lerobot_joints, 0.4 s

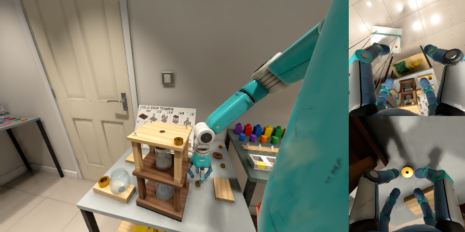R joints 33 73 -81 98 -116 44 2, 308 -446 56, 1 1 -100, -75 -66 -1, 40, tips 0 -27 123, 26 0 123, 0 27 123, -27 0 123. L joints 75 88 -41 129 -62 104 115, 307 320 527, 1 0 -100, 63 77 0, 77, tips 0 45 123, 45 0 123, 0 -46 123, -46 0 123. Torso joints 589. Base. Head -50 20. Camera 136 -71 484, 61 -72 -34, -77 -64 0
{"right_j1.pos": 32.8, "right_j2.pos": 72.7, "right_j3.pos": -81.1, "right_j4.pos": 97.9, "right_j5.pos": -116.3, "right_j6.pos": 44.4, "right_j7.pos": 1.8, "right_grip.pos": 32, "right_thumb_x.pos": 0.0, "right_thumb_y.pos": -26.7, "right_thumb_z.pos": 122.9, "right_index_x.pos": 26.4, "right_index_y.pos": 0.0, "right_index_z.pos": 123.2, "right_middle_x.pos": 0.0, "right_middle_y.pos": 26.8, "right_middle_z.pos": 123.4, "right_ring_x.pos": -26.5, "right_ring_y.pos": 0.0, "right_ring_z.pos": 123.3, "left_j1.pos": 75.2, "left_j2.pos": 88.2, "left_j3.pos": -41.3, "left_j4.pos": 128.9, "left_j5.pos": -62.3, "left_j6.pos": 104.0, "left_j7.pos": 114.8, "left_grip.pos": 61, "left_thumb_x.pos": 0.0, "left_thumb_y.pos": 45.4, "left_thumb_z.pos": 122.7, "left_index_x.pos": 45.0, "left_index_y.pos": 0.0, "left_index_z.pos": 122.7, "left_middle_x.pos": 0.0, "left_middle_y.pos": -45.5, "left_middle_z.pos": 122.8, "left_ring_x.pos": -46.0, "left_ring_y.pos": 0.0, "left_ring_z.pos": 123.3, "t1.pos": 588.8, "forward.pos": 0.0, "left.pos": 0.0, "turn_left.pos": 0.0, "pan.pos": -49.9, "tilt.pos": 19.9}

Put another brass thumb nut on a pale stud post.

{"right_j1.pos": 32.6, "right_j2.pos": 72.2, "right_j3.pos": -81.2, "right_j4.pos": 97.3, "right_j5.pos": -116.5, "right_j6.pos": 44.2, "right_j7.pos": 1.6, "right_grip.pos": 32, "right_thumb_x.pos": 0.0, "right_thumb_y.pos": -26.7, "right_thumb_z.pos": 122.9, "right_index_x.pos": 26.4, "right_index_y.pos": 0.0, "right_index_z.pos": 123.2, "right_middle_x.pos": 0.0, "right_middle_y.pos": 26.8, "right_middle_z.pos": 123.4, "right_ring_x.pos": -27.2, "right_ring_y.pos": 0.0, "right_ring_z.pos": 123.2, "left_j1.pos": 75.2, "left_j2.pos": 88.2, "left_j3.pos": -41.3, "left_j4.pos": 128.8, "left_j5.pos": -62.4, "left_j6.pos": 104.0, "left_j7.pos": 114.8, "left_grip.pos": 62, "left_thumb_x.pos": 0.0, "left_thumb_y.pos": 45.3, "left_thumb_z.pos": 122.7, "left_index_x.pos": 45.3, "left_index_y.pos": 0.0, "left_index_z.pos": 122.5, "left_middle_x.pos": 0.0, "left_middle_y.pos": -46.1, "left_middle_z.pos": 122.7, "left_ring_x.pos": -46.0, "left_ring_y.pos": 0.0, "left_ring_z.pos": 123.4, "t1.pos": 588.9, "forward.pos": 0.2, "left.pos": 0.0, "turn_left.pos": 0.0, "pan.pos": -49.9, "tilt.pos": 20.0}
